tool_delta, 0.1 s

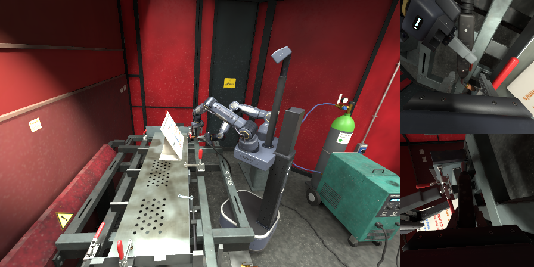R 29 763 1576, -89 31 33, 27 95 -18, 29. L 12 712 1616, 7 99 14, -92 12 -37, 58. Base. Camera 836, 2 41 91, 100 -5 0

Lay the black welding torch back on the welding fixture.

R501498486503502499472 L522494483502495498500 B500500500
